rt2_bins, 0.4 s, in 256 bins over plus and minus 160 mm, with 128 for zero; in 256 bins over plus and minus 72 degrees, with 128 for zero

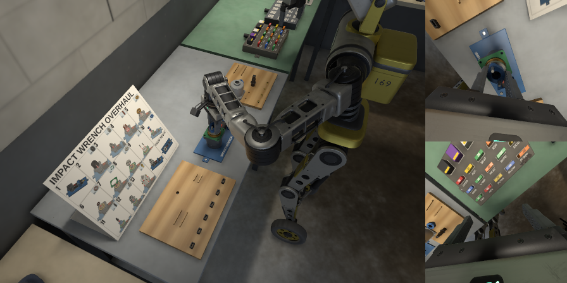R 330 -431 189, 0 0 -100, -50 -87 0, 110. L 413 289 115, 0 0 -100, 80 -60 0, 36. Base. Camera 131 927 911, 25 -56 -79, -91 -41 0

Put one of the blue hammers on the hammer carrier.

0 128 128 128 128 128 128 0 128 128 128 128 128 128 148 128 128 128
